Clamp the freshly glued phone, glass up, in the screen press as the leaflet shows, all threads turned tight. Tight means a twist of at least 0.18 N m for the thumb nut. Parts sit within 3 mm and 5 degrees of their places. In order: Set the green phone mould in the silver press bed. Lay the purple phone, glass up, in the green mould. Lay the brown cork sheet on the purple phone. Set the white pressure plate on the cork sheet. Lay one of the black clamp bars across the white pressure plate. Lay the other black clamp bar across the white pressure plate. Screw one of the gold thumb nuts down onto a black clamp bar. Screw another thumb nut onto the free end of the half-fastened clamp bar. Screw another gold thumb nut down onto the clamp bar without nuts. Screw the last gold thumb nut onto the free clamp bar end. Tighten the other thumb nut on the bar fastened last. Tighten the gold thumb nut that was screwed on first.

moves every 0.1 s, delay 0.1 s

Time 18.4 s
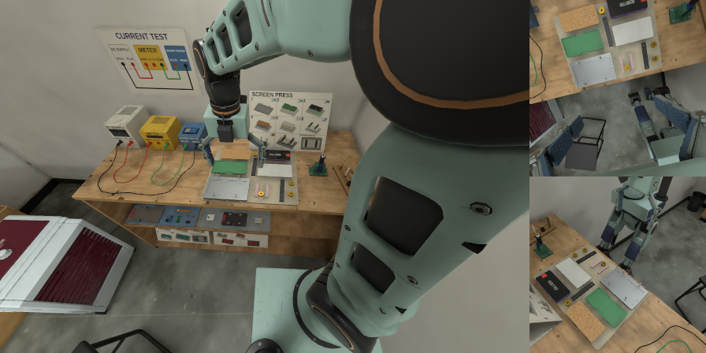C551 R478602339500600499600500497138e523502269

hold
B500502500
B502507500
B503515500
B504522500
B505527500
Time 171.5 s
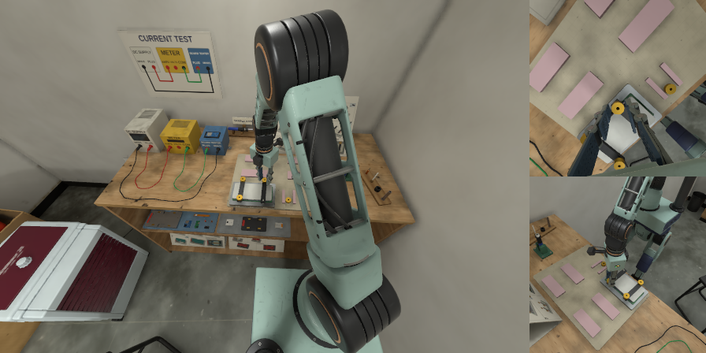C551 R499657368501600500587499451033e511523309

R500500501499446500500
R500500500500446500500
R500500499500445500500
R501500499500445499500
R501500500500446499500
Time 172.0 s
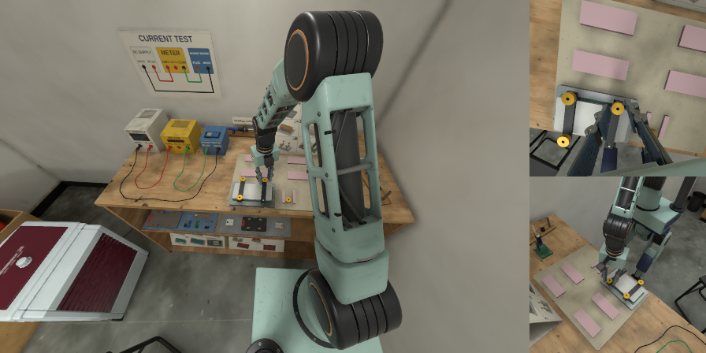C551 R499657368500600500592500540033e520522312

R500500500499447500500
R500500500499446500500
R500500501500445499500
R500501500500446499500
R500501499499447500500
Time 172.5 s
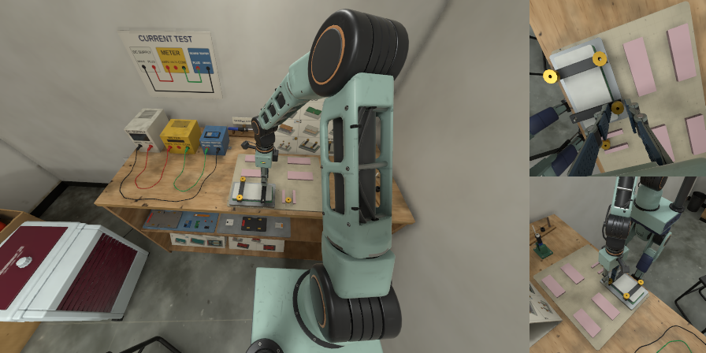C551 R499657369501600500501500600033e529523315

R501500500499446500500
R501500501500446500500
R500500500500453500486
R500500500500491500500
R500500500500532500500
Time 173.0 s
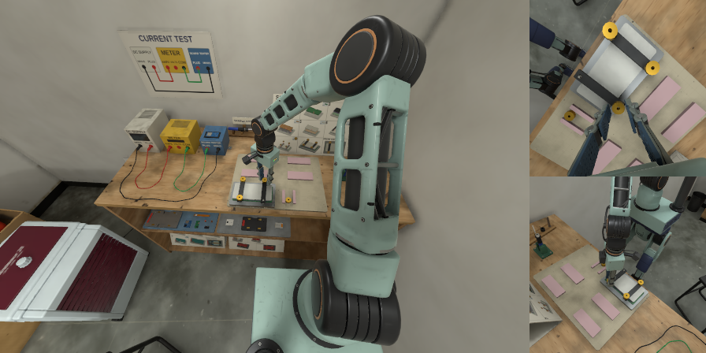C551 R499657368500600500418500557033e539526318

R500500499500551500500
R500500499500556500500
R500500499500555500500
R500500499501554500493
R500500500501555500504
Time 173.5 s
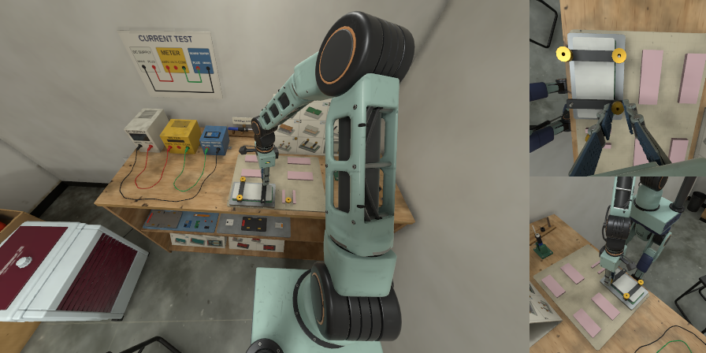C551 R499657368500600500486500599024e531524316

R500499500501555500500
R500499500501554500500
R500499500501555500500
R500499500501555501500
R500499500501555500500
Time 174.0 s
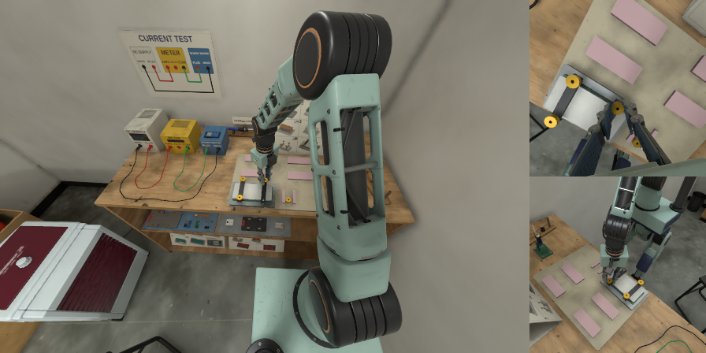C551 R499657368501600500578500563024e522523313

R499499500500555500500
R499499500500555500500
R499499500500555500500
R500499500501554500500
R500499500501554500500
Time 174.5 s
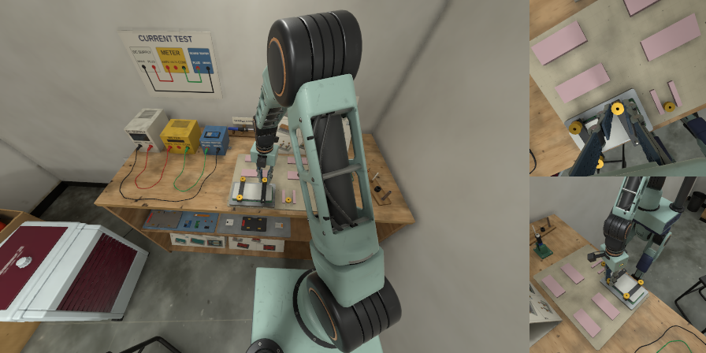C551 R499657368501600499597499475024e512523310

R499499500501555501500
R499499500501554501500
R499499500501554501500
R499499499500555500500
R499499499500554500500e478505493
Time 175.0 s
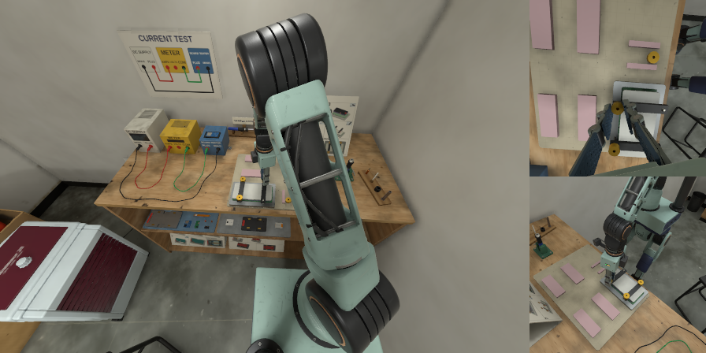C551 R499657368500600500518500402024e503524307

R499499499500554500500
R499499499500555500500
R499499499500554500500
R499499499500553500500
R498499498500555500500
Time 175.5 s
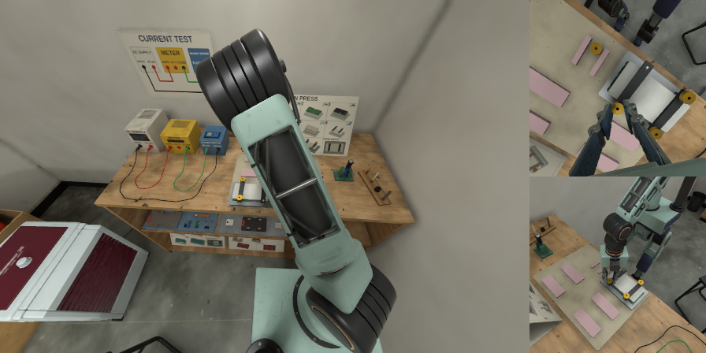C551 R499658369500600500425500433024e492528304

R498499498500552500500
R498499498500532500500
R498499498500511500500
hold
hold
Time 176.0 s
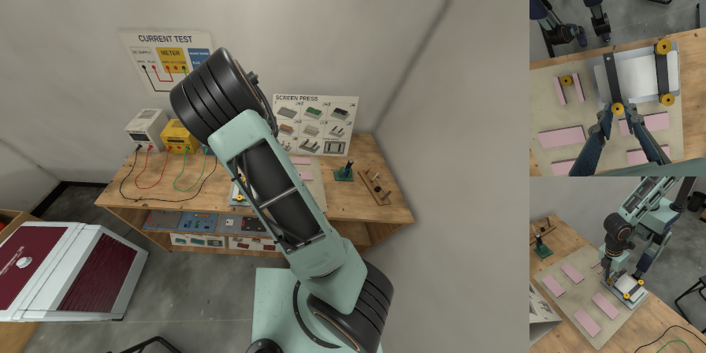C551 R499658369501600500400501498024e485531302

R500500500500500500500
hold
hold
hold
R499499499500475500510
R498499498500453500509
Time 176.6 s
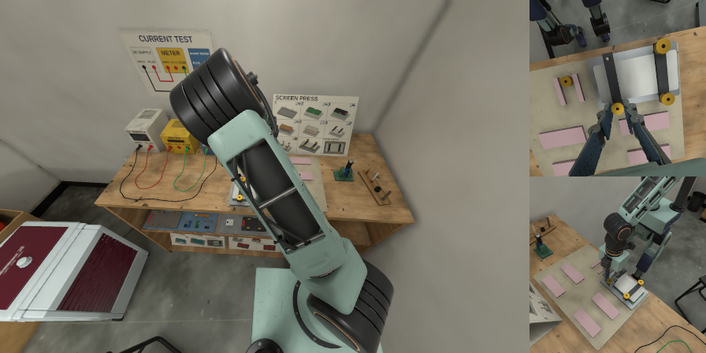C551 R499658369501600500400501499024e485532302

R498499498500445500500
R500499499500445500500
R501500501500444500500
R501500501500445500500
R500500500500445499500
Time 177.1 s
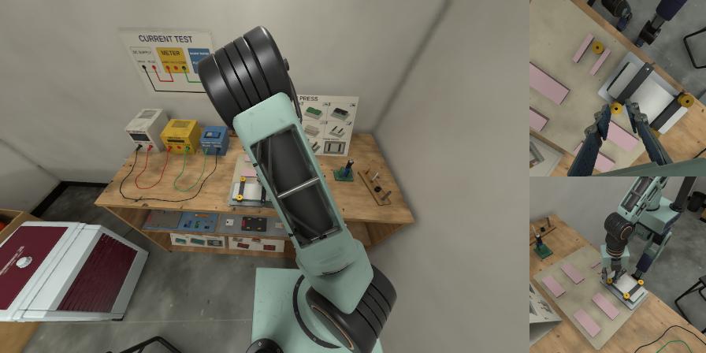C551 R499657368500600500444500417033e495526304

R500500500500446499500
R501500500500446500500
R501500500499445500500
R501500500499446500500
R500500500500446500500
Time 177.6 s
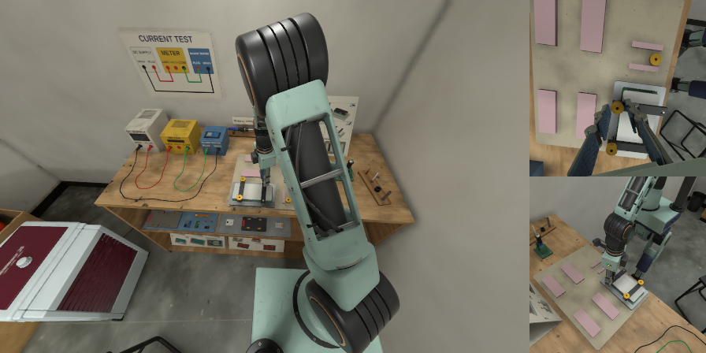C551 R499657368501600500543500410033e505524308

R500500500500446500500
R500500500500445500500
R500500500500447499500
R501500500500446499500
R500500500500445500500
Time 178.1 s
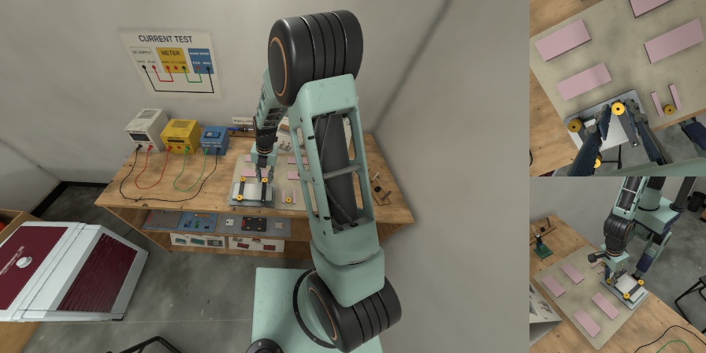C551 R499657368501600500599499490033e514522310

R501500500499446500500
R500500500499446499500
R500500500500446499500
R500500500500446500500
R501500500499446500500
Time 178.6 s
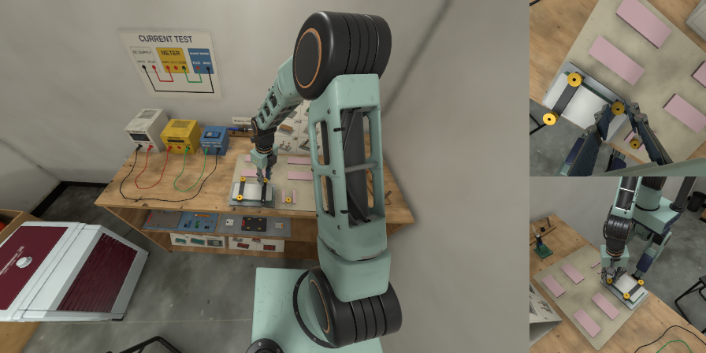C551 R499657368501600500559499581033e524523313

R501500500499446500500
R500501500500446500500
R500501499500446499500
R500500500499446499500
R500500500499445500500
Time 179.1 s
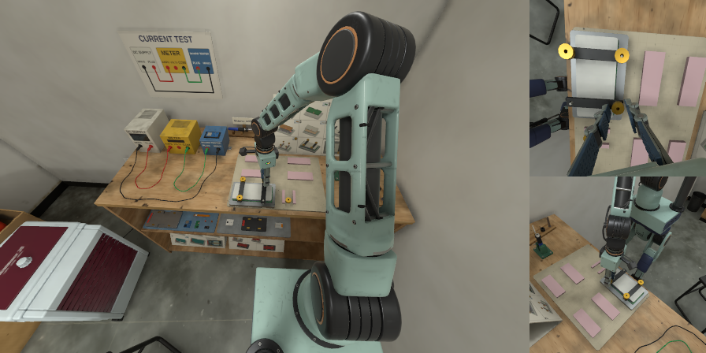C551 R499657368501600500462500593033e533525316

R501500500499452500486
R500500500500490500500
R499500500501531500500
R501500499500550500500
R500500499500554501500
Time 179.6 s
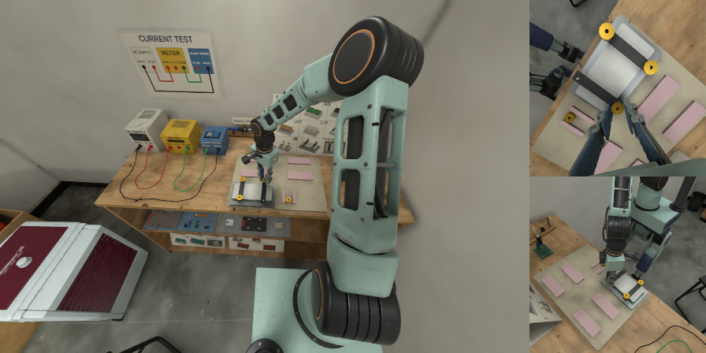C551 R499657369501600500431500572025e537526318

R500500499500555500492
R500500499501554500500
R500500500501553500504
R500500500500553500500
R500500500500553500500
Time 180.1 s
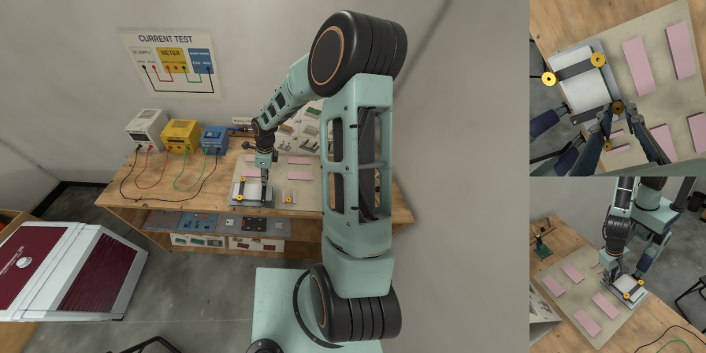C551 R499657368500600500525500597025e528523315

R500500500500554500500
R499500500501553500500
R499500500501553500500
R499500500500553501500
R499499500500553501500
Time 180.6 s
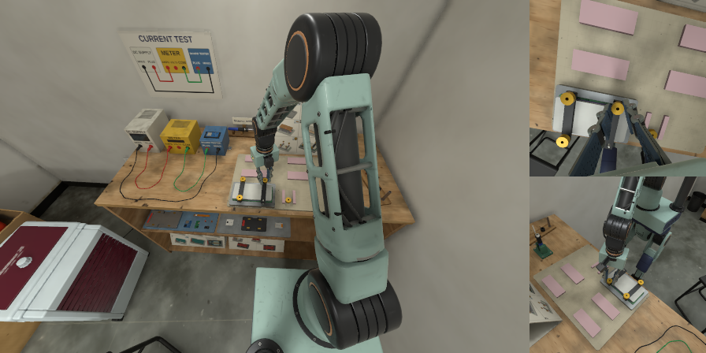C551 R499658368501600500595499531025e518523312

R499499500500552500500
R499499500501553500500
R499499500501552500500
R499499500500553501500
R499499500500553501500
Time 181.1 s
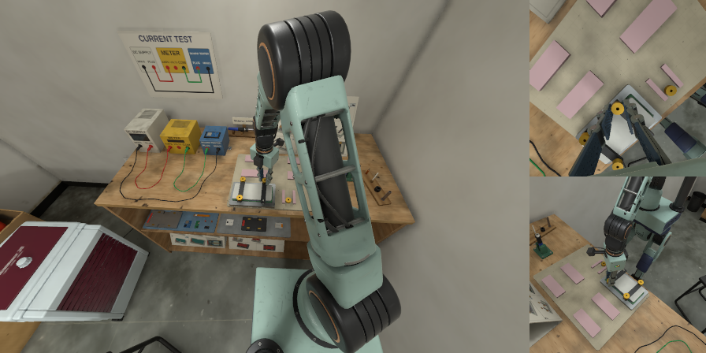C551 R499658368501600500578499437025e509523309

R499499499501549500500
R499499499501531500500
R499499499500511500500
hold
hold
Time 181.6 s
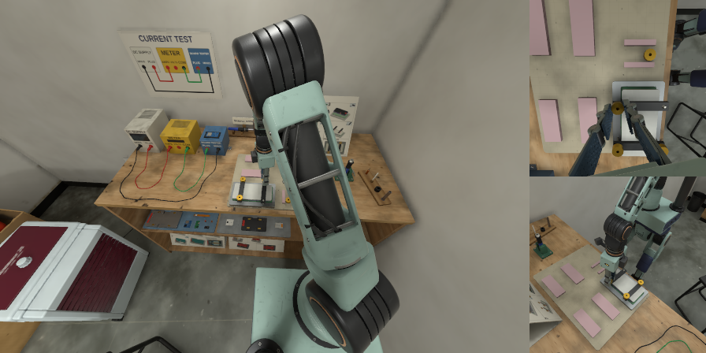C551 R499658368501600500520500402025e503524307

R499499499500499500510
R499499499500499500509
hold
hold
R501499500
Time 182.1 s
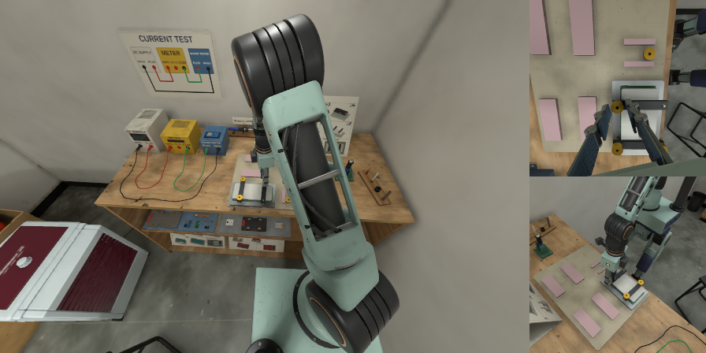C551 R499657368501600500521500402034e503524307

R502492499500498500500
R504484497500496500500
R514484490500491500500
R525489483500486500500
R533495477500483500500
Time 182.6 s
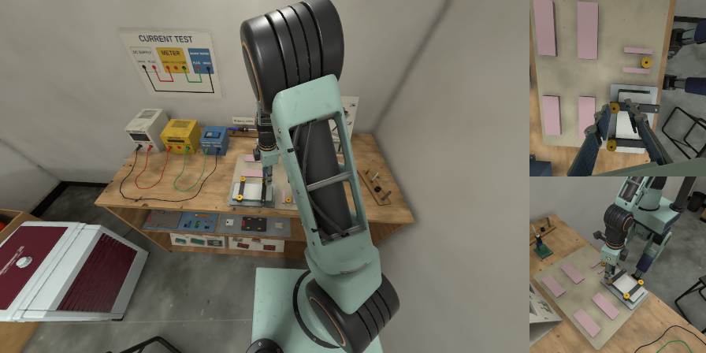C551 R503652365501600500530500405034e506520304

R535500475500482500500
R535506475499481500500
R533510477499482500500
R528515481500484499500
R521518485500486499500
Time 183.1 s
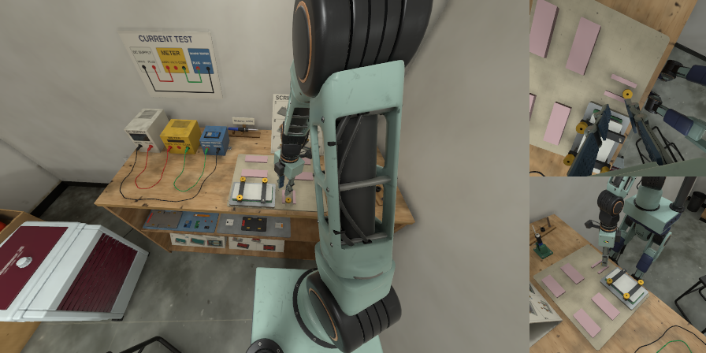C551 R521654353500600500560500420034e519514299

R513517491499489499500
R506513497499493500500
R501507499500497500500
hold
hold
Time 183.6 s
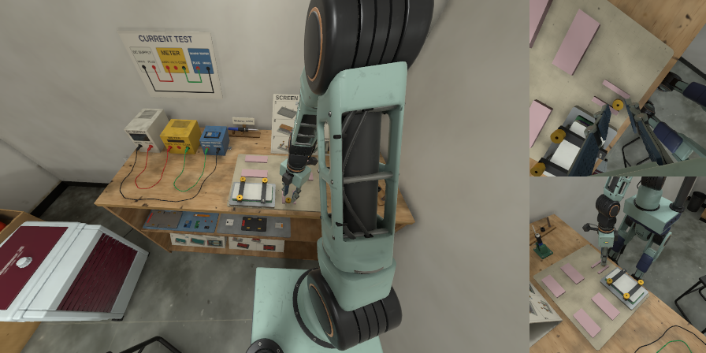C551 R526661349500600500571500430034e523515303

hold
hold
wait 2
R499508500500493500500
R498514499500487500500
R499514499500490500500
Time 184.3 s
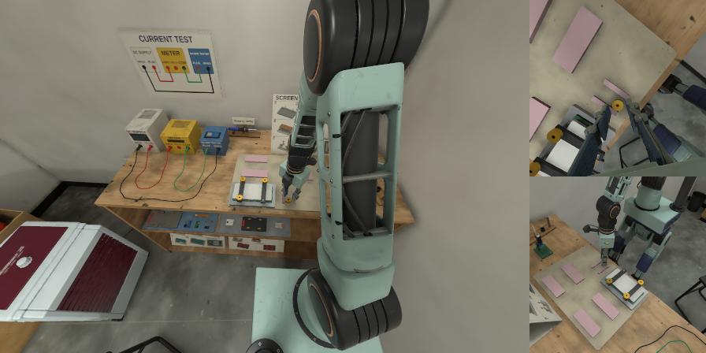C551 R526663349500600500576500435034e523516304

R500509499
R500504500
hold
R500500500500500500481
hold
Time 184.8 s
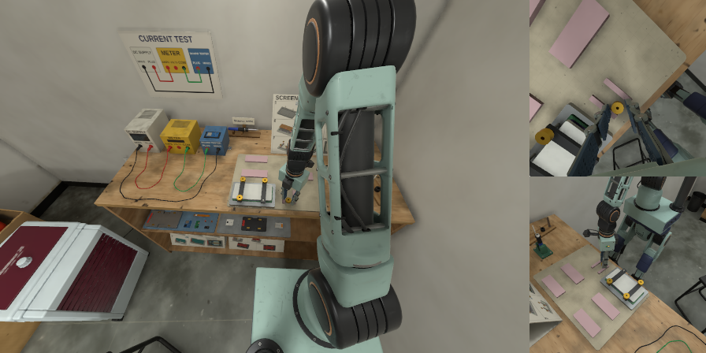C551 R525666349500600500580500439034e523518307

hold
hold
hold
hold
hold
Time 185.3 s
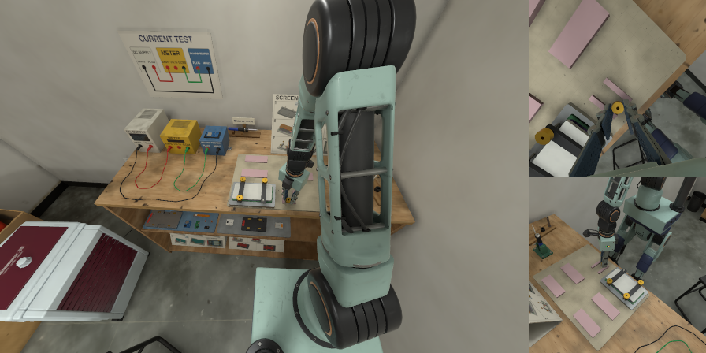C551 R525666349500600500580500439024e523518307

hold
R499492500500499500500
R498483500500497500500
R493474499500492500500
R486471497500488500500
R476475495500486500500
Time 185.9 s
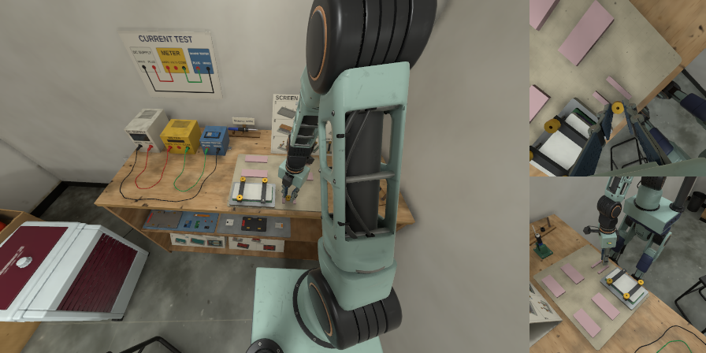C551 R524660349500600500583500444024e523514302

R468482494499485500500
R463488495499485499500
R462493494500485500500
R465498494500487501500
R470501495500488501500
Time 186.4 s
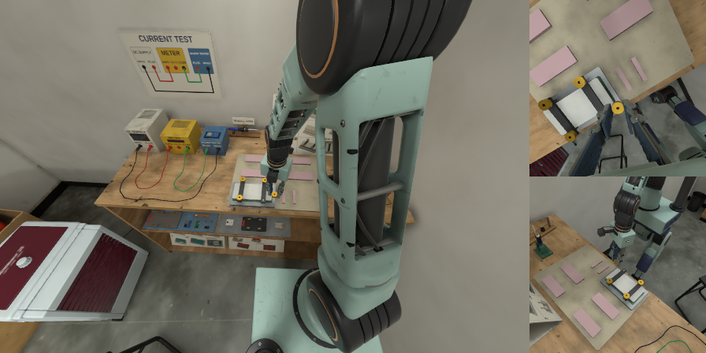C551 R509650346501600500594499466024e519510293

R480505497500491500500
R490507498500495500500
R496505499
hold
hold
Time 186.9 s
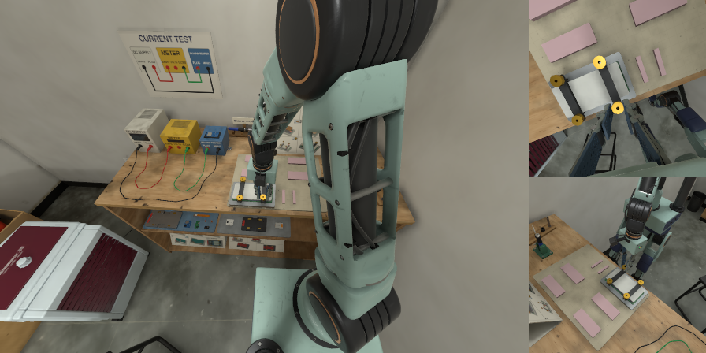C551 R498652344501600500599499483024e516512294

hold
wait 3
R500503500
R500506501500499500500
R500506501
R501505500
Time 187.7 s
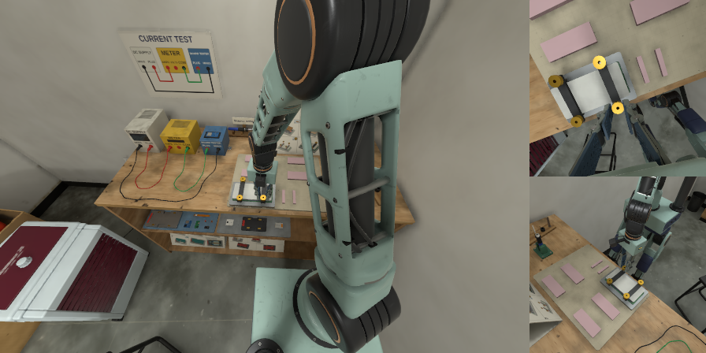C551 R498654344500600500599500483024e515512295

R501503499
R500503499
hold
hold
R500502500500523501500
R500502500500546501500
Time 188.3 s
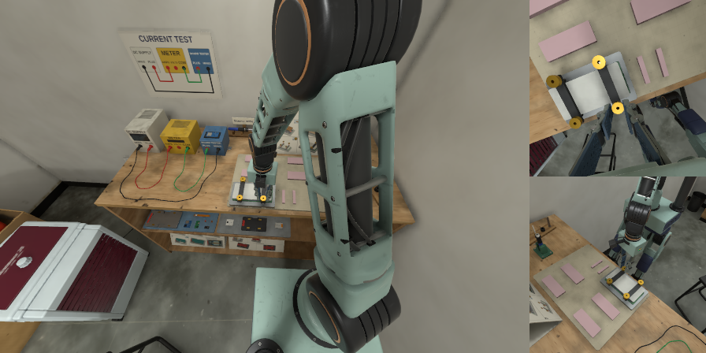C551 R498655344501600500599499483024e515513296

R500502500500553501500
R499502499500554501500
R499502499500554501500e481503494
R499502500500555501500
R499502500500554500500
